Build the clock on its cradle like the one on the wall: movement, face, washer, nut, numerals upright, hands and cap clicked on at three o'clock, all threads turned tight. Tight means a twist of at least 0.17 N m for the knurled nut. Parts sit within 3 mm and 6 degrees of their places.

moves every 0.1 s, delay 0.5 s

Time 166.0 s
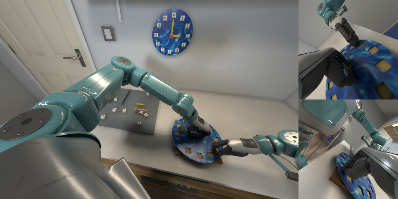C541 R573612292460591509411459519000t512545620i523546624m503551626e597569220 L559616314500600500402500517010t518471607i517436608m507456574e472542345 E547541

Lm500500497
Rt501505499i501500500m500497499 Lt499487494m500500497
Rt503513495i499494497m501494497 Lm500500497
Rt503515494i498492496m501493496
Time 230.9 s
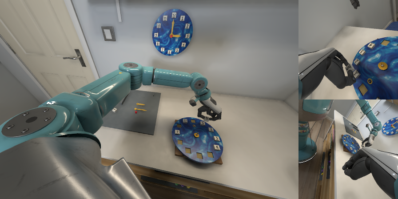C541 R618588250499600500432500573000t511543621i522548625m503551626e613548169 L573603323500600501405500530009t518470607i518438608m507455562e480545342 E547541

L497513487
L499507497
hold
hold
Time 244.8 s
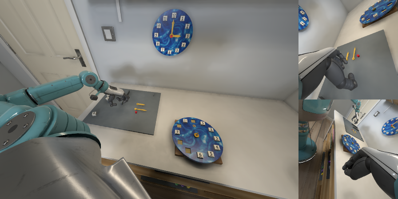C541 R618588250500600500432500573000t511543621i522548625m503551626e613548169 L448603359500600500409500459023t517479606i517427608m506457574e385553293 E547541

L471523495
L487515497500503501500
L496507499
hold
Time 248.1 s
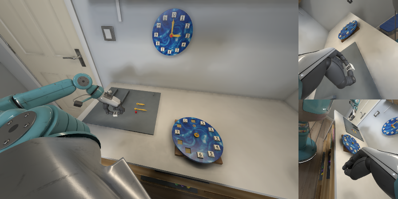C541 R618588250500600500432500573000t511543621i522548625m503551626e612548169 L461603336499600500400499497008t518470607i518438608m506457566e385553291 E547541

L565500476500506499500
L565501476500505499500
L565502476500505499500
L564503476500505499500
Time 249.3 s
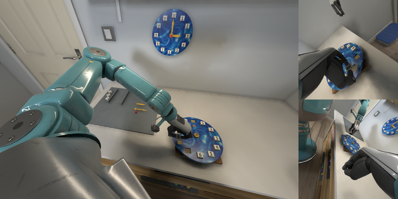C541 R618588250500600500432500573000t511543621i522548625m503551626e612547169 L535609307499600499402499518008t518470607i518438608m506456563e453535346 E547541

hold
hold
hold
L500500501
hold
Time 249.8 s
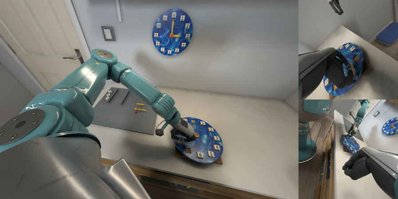C541 R618588250500600500432500573000t511543621i522548625m503551626e613547169 L537611307500600500402500518008t518470607i518438608m506456563e455537346 E547541

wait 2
L500503501501501500500
L500506501502502500500
L500509501502501500500
L500509500
L500508500
L500505500
L500503500
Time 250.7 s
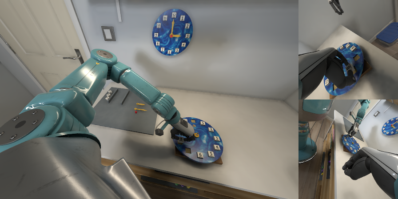C541 R618588250500600500432500573000t511543621i522548625m503551626e613547169 L537612307500600501402500519008t518470607i518438608m506456563e455537346 E547541

hold
hold
hold
hold
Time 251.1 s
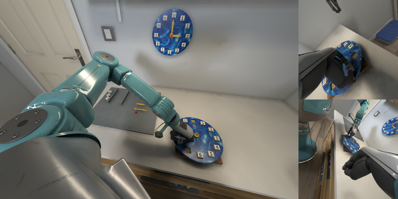C541 R618588250500600500432500573000t511543621i522548625m503551626e613547169 L537616307500600502402499519008t518470607i518438608m506456563e456540346 E547541

L500500500500501500500t500497499i501505498
Lt501500500i500501500
L500500500500501500500t500501500i500499500
Lt500502500i500498500
Lt499503500i500498500
L500498500t499504500i499497499
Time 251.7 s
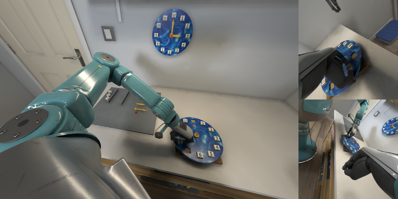C541 R618588250500600500432500573000t511543621i522548625m503551626e613547169 L537616307500600502402499520008t518470607i519438608m506456563e456540346 E547541

L499491501t499508500i499491499m500501504
L496481504500499500500i498491499m500501507
L485472512500496500500i499494500m500502507
L473470522500492500500i499498500m500500506
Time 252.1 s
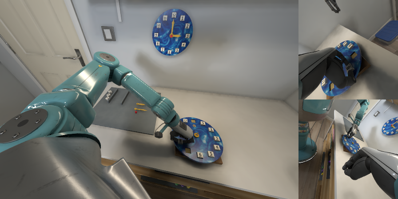C541 R618588250500600500432500573000t511543621i522548625m503551626e613547169 L537616307500600502402499521012t518473607i518435609m506456563e456540346 E547541

L461479532500489500500m500499505
L452491538500487500500
L448498542500485500500
L448500542500485500500m500500501
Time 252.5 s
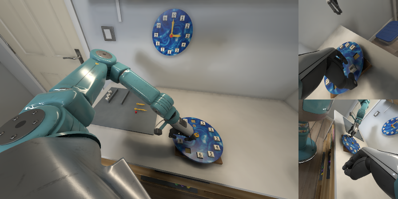C541 R618588250499600500432500573000t511543621i522548625m503551626e612547169 L534608310500600502402499518023t517480607i517427608m506457569e450536346 E547541

L448501543500485501500
L448500543499485501500e453520459
L448500543499485501500e461521460
L448500542500485500500
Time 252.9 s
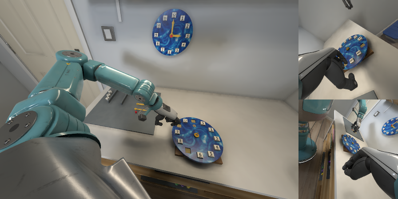C541 R618588250499600500432500573000t511543621i522548625m503551626e613547169 L515603325500600502400500499023t517480607i516427608m506456574e421538338 E547541

L448501542500485500500
L447501543500485501500e483510473
L448500543500485501500e488508479
L448500543500485501500e492506485
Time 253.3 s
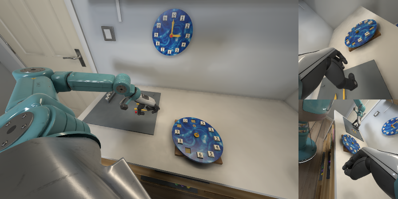C541 R618588250499600500432500573000t511543621i522548625m503551626e613547169 L493603344500600501403500477023t517480607i516427608m506456574e400547320 E547541

L448500543501484501500e495506489
L448500542501484501500e498503495
L448500542500485500500e500500500
L448501543500485500500e503499506
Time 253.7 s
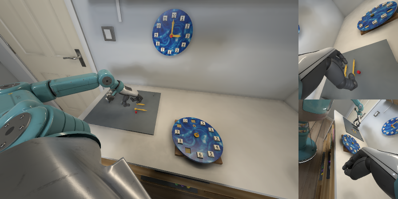C541 R618588250500600500432500573000t511543621i522548625m503551626e613547169 L470603362500600500410500456023t517480607i516427608m506456574e392552308 E547541

L449503543500485500500e505499509
L450507542501485501500e508498515
L455517537501487501500e510499517
L465524530501490501500
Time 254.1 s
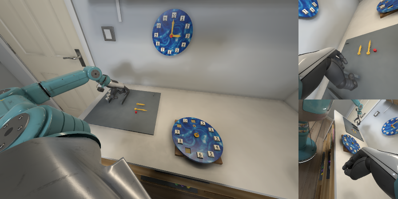C541 R618588250500600500432500573000t511543621i522548625m503551626e613547169 L447603380500600500422500437023t517480607i516427608m506456574e391553306 E547541

L478522519500493501500
L490514509
L498507503
L500502501
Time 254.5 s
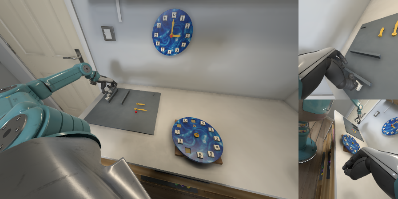C541 R618588250500600500432500573000t511543621i522548625m503551626e613547169 L426607398501600499437500422023t517480607i516427608m506456574e394553311 E547541

L500500500501500500500
L500500500
hold
hold
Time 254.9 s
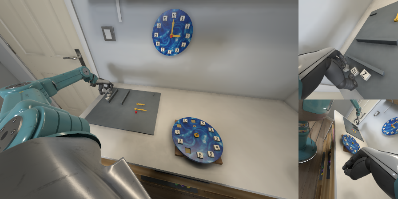C541 R618589250500600500432500573000t511543621i522548625m503551626e613547169 L420614403500600499442499418023t517480607i516427608m506456574e397552315 E547541

L501505500t500494500i501505500
L501511500
L500514501i501505500
L500515500500501500500i500505500
L500512500i500505500
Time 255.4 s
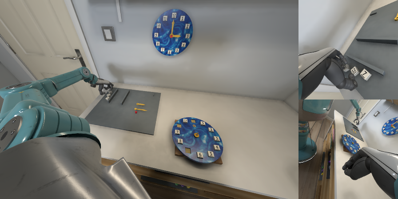C541 R618589250500600500432500573000t511543621i522548625m503551626e613547169 L420614403500600500442500418023t517480607i516427608m506456574e397552315 E547541

L500509500t500499500i500505500
Lt501498500i501505500
Lt501496500i501505500
L500500500i501505500
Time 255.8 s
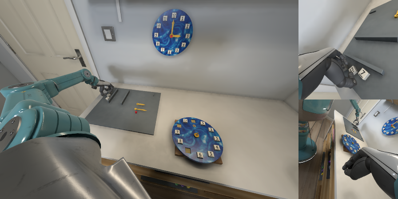C541 R618589250500600500432500573000t511543621i522548625m503551626e613547169 L420618403500600500442500418015t517475607i517432608m506456574e398553316 E547541

L500499500t500499499i500502499
L500494500t500497497i501504497m500500498
L500486500t500494497i501506496m500500497
L502472498
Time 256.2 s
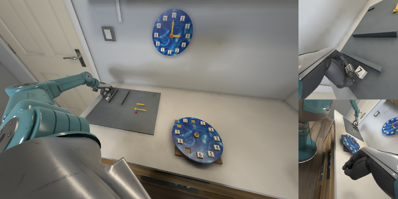C541 R618588250500600500432500573000t511543621i522548625m503551626e613547169 L420621403500600500442500419011t517473607i518437608m506456574e398553317 E547541

L507461496500499500500t500493497i501508496m500500497
L522464490500498500500m500500497e491497488
L537474484499497500500t500494497m500500497e492498488
L550486478499496501500m500500497e494498491
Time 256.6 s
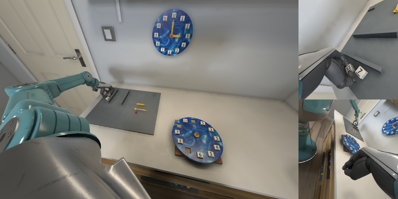C541 R618589250500600500432500573000t511543621i522548625m503551626e613547169 L420619403500600500442500419009t518472606i518438608m506456573e398553316 E547541

L559495473500495500500e497495497
L563499471500494499500m500500497e501494503
L564500471500494499500e506495510
L564500472499495499500m500500497e511495517
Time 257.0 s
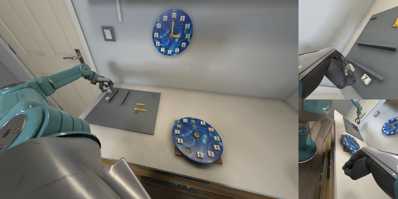C541 R618588250500600500432500573000t511543621i522548625m503551626e613547169 L427605400500600500443500418008t518470607i518438608m506456570e394551312 E547541

L563500472499495499500e517492524
L563500471500494499500e523487530
L563500471500494499500m500499498e531485534
L563500472499494499500
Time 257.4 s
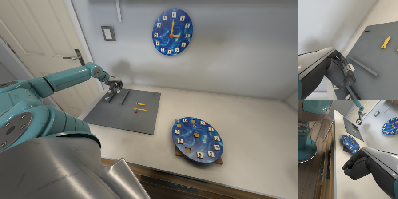C541 R618588250500600500432500573000t511543621i522548625m503551626e613547169 L455603387499600500451500413008t518470607i518438608m506456566e394549313 E547541

L562500472499495500500
L562501471500495500500
L562500472500494499500e569479533
L563500471499494499500e573482526
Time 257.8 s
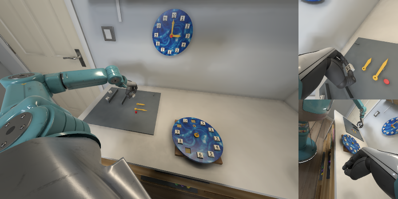C541 R618588250500600500432500573000t511543621i522548625m503551626e613547169 L482603375500600500458500409008t518470607i518438608m506456564e404544325 E547541

L563499472500494500500e576487518
L563500471500495500500e579491509
L563500471500495499500e576494501
L563500471500495499500
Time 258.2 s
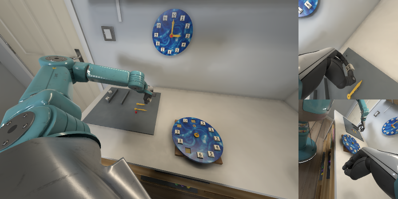C541 R618588250500600500432500573000t511543621i522548625m503551626e613547169 L506603364500600500464500407009t518470607i518438608m506455563e429535341 E547541

L561503472500495500500
L555511475500496500500
L545518479500497499500e552513481
L528518487500498499500
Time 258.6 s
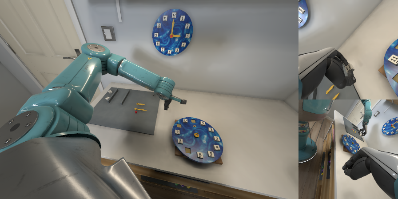C541 R618589250500600500432500573000t511543621i522548625m503551626e613547169 L536603350500600500473500404009t518470607i518438608m506455563e463531346 E547541

L513513494
L504507498
hold
hold
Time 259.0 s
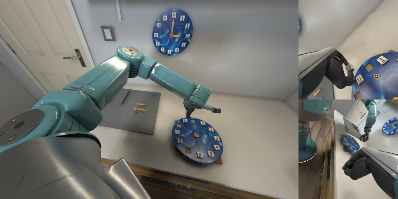C541 R618588250500600500432500573000t511543621i522548625m503551626e613547169 L557606340500600500479500402009t518470607i518438608m506455563e489535339 E547541

hold
hold
L499504500
L498508500500502499500
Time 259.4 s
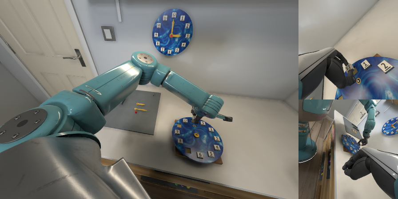C541 R618588250500600500432500573000t511543621i522548625m503551626e613547169 L563611337500600500480500402009t518470607i518438608m506455563e493537337 E547541

L498510500
L499510500
L500508500
L500506500
L500503500
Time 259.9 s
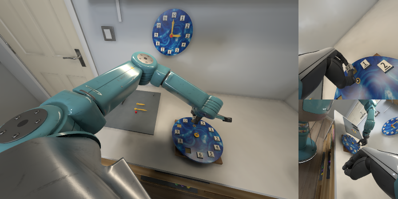C541 R618588250500600500432500573000t511543621i522548625m503551626e612547169 L562612338501600500479500402009t518470607i518438608m506455563e493538337 E547541

hold
hold
hold
hold
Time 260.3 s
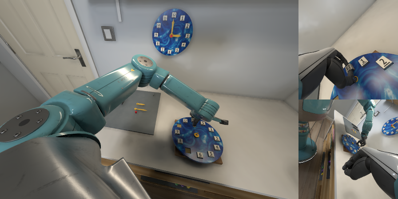C541 R618588250500600500432500573000t511543621i522548625m503551626e613547169 L562616338501600500479500402009t518470607i518438608m506455563e493540337 E547541

L500500500500501500500t499497498i501505498
Lt501500500i500501500
L500500500500501500500t500501500i500499500
Lt500502500i500498500
Lt500503500i500498500
L500499500t499504500i499497499
L499492501t499508500i499491499m500501504
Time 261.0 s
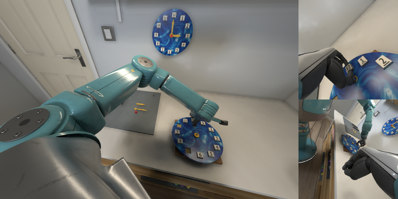C541 R618588250500600500432500573000t511543621i522548625m503551626e613547169 L562616337501600500478500403009t518470607i518438608m506455563e493540337 E547541

L496483502m500501506
L485473507500498500500e484482507
L473468515500495500500t499501500m500500506e472477511
L458476523500493500500m500500506e460483514
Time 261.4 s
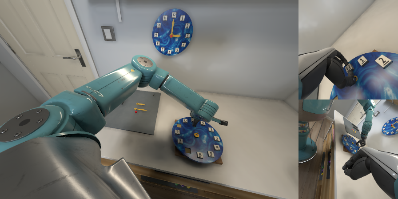C541 R618588250500600500432500573000t511543621i522548625m503551626e613547169 L562616337501600500477500403012t518473607i518435608m506455563e492540337 E547541

L447489528500492500500e452492514
L442497530500491501500
L441499531500490501500m500500501
L442500531500490501500
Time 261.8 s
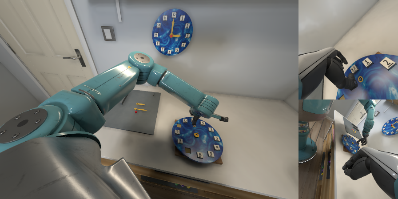C541 R618588250499600500432500573000t511543621i522548625m503551626e613547169 L556606341502600500480500402023t517480607i517427607m506456569e485533340 E547541

L442501531500490501500e443502500
L441501531500490500500e444503495
L441500531500491500500e446505490
L441499531500491501500
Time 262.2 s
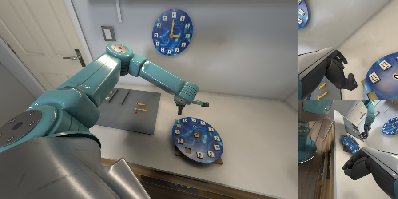C541 R618588250499600500432500573000t511543621i522548625m503551626e613547169 L532603354501600500493500400023t516480607i517427607m506456574e462532346 E547541

L441500531500490501500
L442501531500490501500
L442500531500491501500
L441500531500491500500
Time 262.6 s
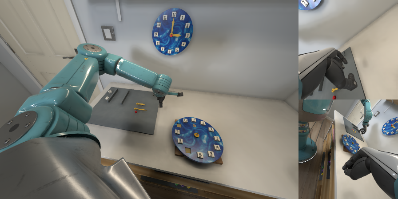C541 R618587249499600500432500573000t511543621i522548625m503551626e612547168 L510602365502600500506500400023t516480607i517427607m506456574e437533343 E547541

L441500531500490500500
L441500531501490501500
L442500531501490501500
L441500531500490500500
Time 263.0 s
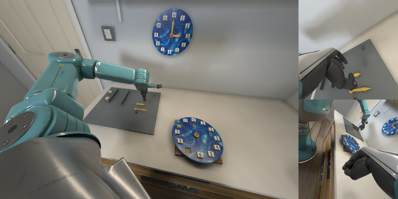C541 R618588250499600500432500573000t511543621i522548625m503551626e612547169 L485603379501600500520500402023t516480607i517427607m506456574e417538335 E547541

L442501531500491500500
L442503531501491501500e495505493
L443508530501491501500
L451517527500492500500
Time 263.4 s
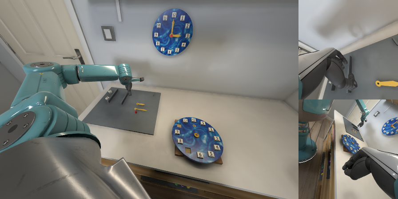C541 R618588250499600500432500573000t511543621i522548625m503551626e613547169 L459603392500600500534500406023t516480607i517427607m506456574e406542327 E547541

L460525521500493500500
L476521513501496501500
L490513506501498501500
L498506502
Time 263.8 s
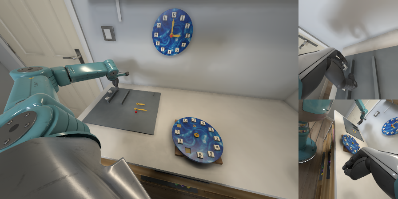C541 R618588250500600500432500573000t511543621i522548625m503551626e613547169 L434603406500600500547500412023t516480607i517427607m506456574e403544324 E547541

hold
hold
hold
hold
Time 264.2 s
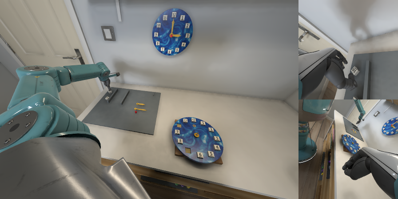C541 R618588249500600500432500573000t511543621i522548625m503551626e613547168 L419612413500600500554500416023t516480607i517427607m506456574e406543327 E547541

hold
hold
L501501500
hold
hold
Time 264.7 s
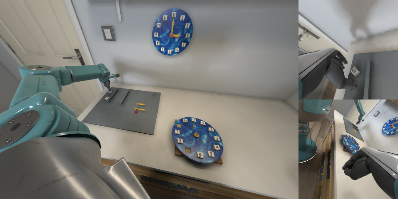C541 R618588250500600500432500573000t511543621i522548625m503551626e613547169 L419613413500600500554500416023t516480607i517427607m506456574e406543327 E547541

hold
L500505500t501494499i501505500
L500511500
L500514500i500505500
L500514500t500498500i500505500
L500512500i500505500
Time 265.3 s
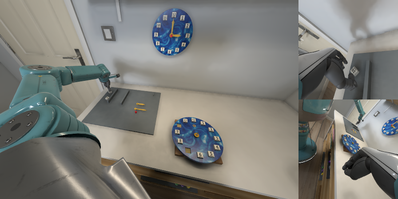C541 R618588250500600500432500573000t511543621i522548625m503551626e613547169 L419613413500600500554500416023t516480607i517427607m506456574e406543327 E547541

L500509500t500499500i501505500
Lt500498500i500505500
L500501500t500496500i500505500
Lt500497500i500502500
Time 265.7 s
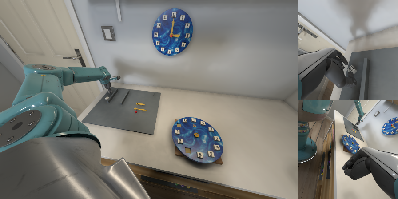C541 R618588250500600500432500573000t511543621i522548625m503551626e613547169 L419618413500600500554500416014t517474606i517432607m506456574e408543329 E547541

L500499499t500499499i500502499
L500495499t501496498i501504497m500500497
L501487499t501494497i501506496
L508472495500504500500i501506497m500500497
